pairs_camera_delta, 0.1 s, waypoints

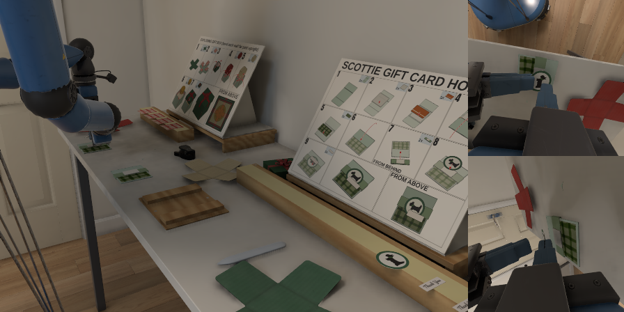R -437 -65 1349, -44 18 88, 24 97 -8, 0. L -456 -106 1369, 1 94 35, -50 -30 81, 0. Base. Camera 452, -1 -94 -35

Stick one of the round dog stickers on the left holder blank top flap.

R: position x=+1 y=+17 z=+2 grip=-1 | L: position x=-1 y=+37 z=+13 rotation rx=+0.1 ry=+0.8 rz=+0.3 | base forward=+0 left=+1 turn_left=+0.0
